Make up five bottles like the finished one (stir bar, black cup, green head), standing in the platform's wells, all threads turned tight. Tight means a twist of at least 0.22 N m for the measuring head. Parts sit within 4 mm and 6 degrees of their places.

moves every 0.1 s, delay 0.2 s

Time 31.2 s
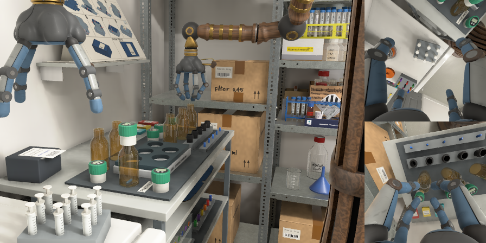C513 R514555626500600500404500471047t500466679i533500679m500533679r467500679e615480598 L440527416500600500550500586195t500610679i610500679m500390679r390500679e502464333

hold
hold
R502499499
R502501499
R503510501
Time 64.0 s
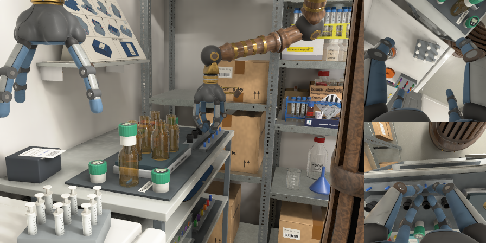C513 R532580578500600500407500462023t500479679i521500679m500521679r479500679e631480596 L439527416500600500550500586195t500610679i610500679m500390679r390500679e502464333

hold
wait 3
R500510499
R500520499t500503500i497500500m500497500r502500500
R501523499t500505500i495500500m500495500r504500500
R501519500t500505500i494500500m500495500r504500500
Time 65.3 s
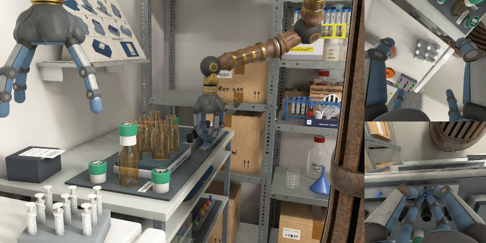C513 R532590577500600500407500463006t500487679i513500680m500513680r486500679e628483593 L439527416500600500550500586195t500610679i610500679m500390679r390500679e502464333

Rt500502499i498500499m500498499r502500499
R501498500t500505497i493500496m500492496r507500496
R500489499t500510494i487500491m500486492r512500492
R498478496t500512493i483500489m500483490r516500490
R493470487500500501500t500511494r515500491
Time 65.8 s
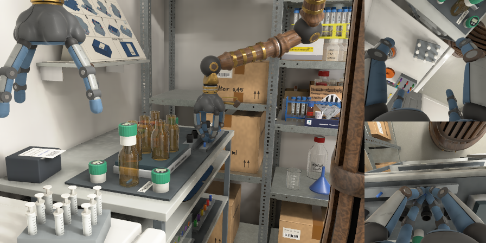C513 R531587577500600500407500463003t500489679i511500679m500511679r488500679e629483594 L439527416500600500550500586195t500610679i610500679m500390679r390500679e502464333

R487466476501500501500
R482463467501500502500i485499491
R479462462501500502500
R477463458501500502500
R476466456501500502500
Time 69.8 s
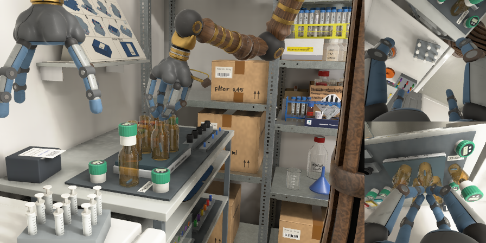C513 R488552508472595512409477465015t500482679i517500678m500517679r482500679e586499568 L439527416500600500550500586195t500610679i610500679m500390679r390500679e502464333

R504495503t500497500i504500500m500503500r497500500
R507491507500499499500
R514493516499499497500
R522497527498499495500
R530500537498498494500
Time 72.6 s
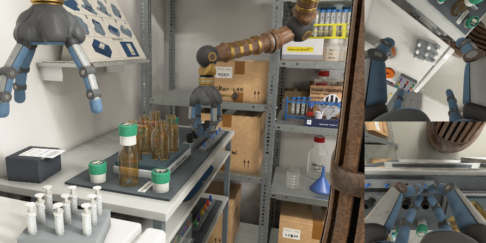C513 R526580562499600500410499456022t500479679i522500679m500521679r479500678e621481597 L439527416500600500550500586195t500610679i610500679m500390679r390500679e502464333

hold
R501501500
R501510500
R501519500t500503500i497500500m500497500r502500500
R501522500t500505500i495500500m500495500r504500500
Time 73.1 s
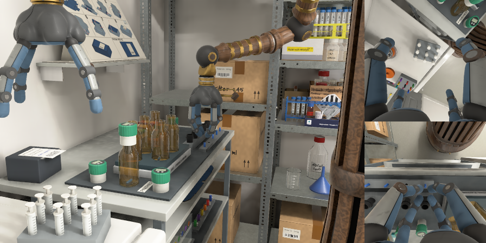C513 R526580562499600500410499456022t500479679i522500679m500521679r479500678e621481597 L439527416500600500550500586195t500610679i610500679m500390679r390500679e502464333

R501519500t500505500r504500500
R501511500500500500500t500505500i495500500m500495500r505500500
Rt500505500i495500500m500495500r505500500
Rt500505500i495500500m500495500r505500500
Rt500505500i494500500m500494500r505500500
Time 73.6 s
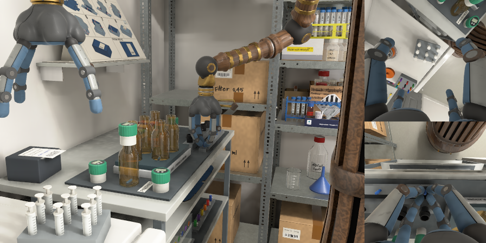C513 R526590562500600500410500456011t500485679i516500679m500516679r483500679e619484594 L439527416500600500550500586195t500610679i610500679m500390679r390500679e502464333

Ri494500500m500496500r505500500
Rt500500499i493500499m500499499r506500499
R501499500t500503499i496500498m500495498r503500499
R501489500t500507496i491500494m500489494r508500495
R499477498t500511494i486500491m500484491r513500491
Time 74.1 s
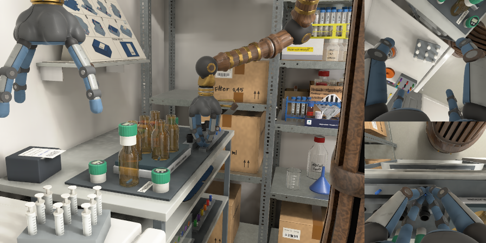C513 R526589562500600500410500456006t500488680i512500681m500513680r488500680e619484594 L439527416500600500550500586195t500610679i610500679m500390679r390500679e502464333

R494463494t500512493i483500489m500482489r516500489
R489454488500500501500r516500491
R485450483501500501500r515500491
R481450479501501502500
R476454475501501504500
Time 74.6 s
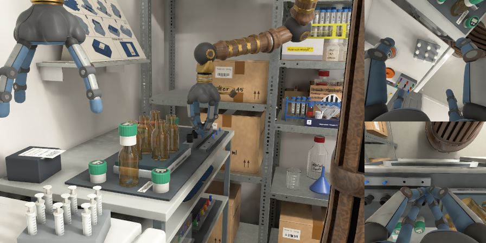C513 R522572558498600500410499456002t500490679i511500679m500512680r488500679e617481597 L439527416500600500550500586195t500610679i610500679m500390679r390500679e502464333

R473458471502500505500
R471463467502500506500
R469469465503500507500
R470480464504501510500
R473491465504501513500
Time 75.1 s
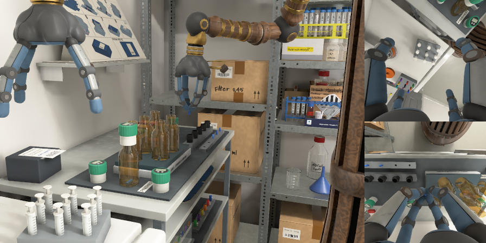C513 R508549543490599504410493457002t500490679i511500679m500512680r488500679e602484594 L439527416500600500550500586195t500610679i610500679m500390679r390500679e502464333

R481501473504501512500
R489506483503500510500
R496505492502500507500
R500502498
Rt500510495i487499493m501485492r513500493
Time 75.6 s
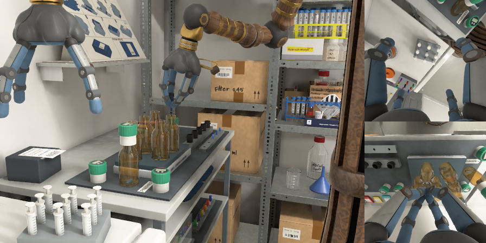C513 R496546530474596510412480457002t500490679i511500679m500512680r489500679e595488588 L439527416500600500550500586195t500610679i610500679m500390679r390500679e502464333

R501500500t500508496i489499494m501487493r511500494
hold
hold
hold
hold
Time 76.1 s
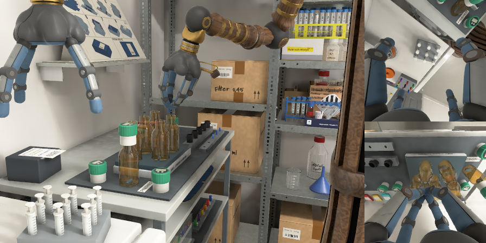C513 R495547529471595511413478457002t500490679i511500680m500512680r488500679e596488588 L439527416500600500550500586195t500610679i610500679m500390679r390500679e502464333

hold
hold
R502500501
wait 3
R501506501t500504498i494500497m500493497r506500497
R501513501t500499500i499500500m500499500r501500500
R502512501i501500500m500501500r499500500
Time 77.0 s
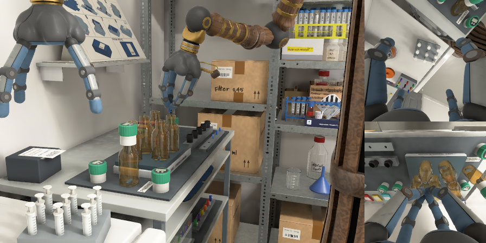C513 R495547529471595511413478457002t500490679i511500680m500512680r488500679e596489588 L439527416500600500550500586195t500610679i610500679m500390679r390500679e502464333

R502506500t500499499i501500499m500501499r498500499
Rt500498499i502500499m500502499r498500499
Rt500497500i503500500m500503500r497500500
Rt500493500i507500500m500506500r494500500
Rt500495500i505500500m500504500r496500500
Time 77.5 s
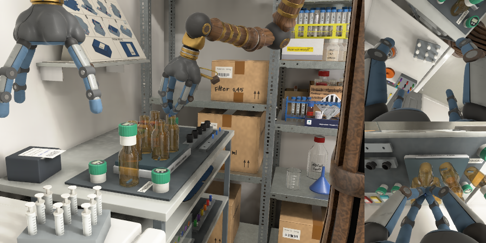C513 R495552529471595511413478457008t500487679i513500679m500514680r486500679e597489587 L439527416500600500550500586195t500610679i610500679m500390679r390500679e502464333

Ri503500499m500502499
R502499501i502500499m500502499r499500500
R503495504499501500500t500497500i503500500m500503500r497500500
R506492509499504500500m500503500
R514494521497509499500t500498500
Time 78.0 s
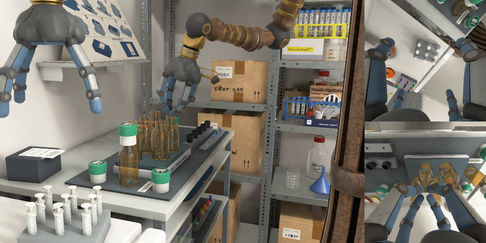C513 R495551529471595511413478457017t500481679i518500679m500518679r481500679e597489587 L439527416500600500550500586195t500610679i610500679m500390679r390500679e502464333

R522500533495514498500
R528507544492522498500
R531513549490530497500
R532519548489537496500
R532524546490541494500
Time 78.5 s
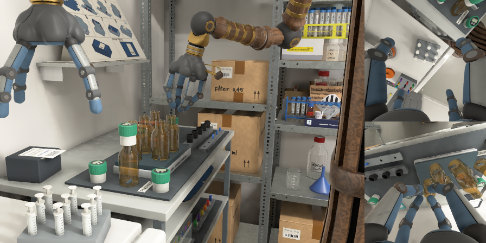C513 R504551543475596510405478479023t500479679i521500679m500521679r479500679e611488589 L439527416500600500550500586195t500610679i610500679m500390679r390500679e502464333

R531527545491541494500
R530528544492538494500
R530528545494534494500
R531528545496529494500
R531527544498525495500e512499496
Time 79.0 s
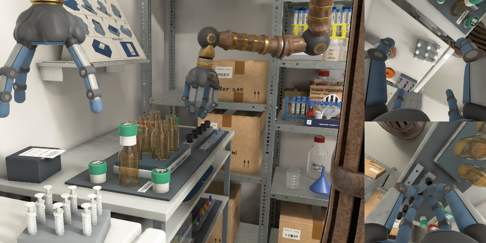C513 R522566571491600503419491558023t500479679i521500679m500521679r479500679e634496575 L439527416500600500550500586195t500610679i610500679m500390679r390500679e502464333

R528524542499521496500e510493507
R522518533499515497500e506494506
R515511521499510498500
R508505510500506499500
R503501503
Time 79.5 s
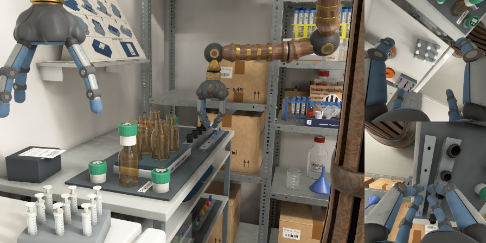C513 R536578590499600500446499584023t500479679i521500679m500521679r479500679e639494575 L439527416500600500550500586195t500610679i610500679m500390679r390500679e502464333

hold
hold
R501500500
hold
hold
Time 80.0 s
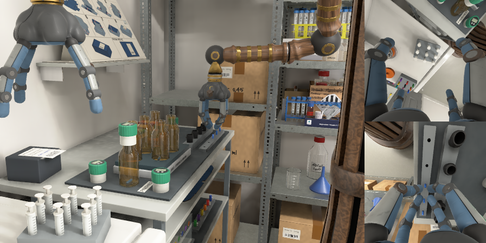C513 R537579593500600500450500587023t500479679i521500679m500521679r479500679e639495574 L439527416500600500550500586195t500610679i610500679m500390679r390500679e502464333

hold
hold
hold
R500499499
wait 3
R502510500
R502521500t500503500i497500500m500497500r503500500
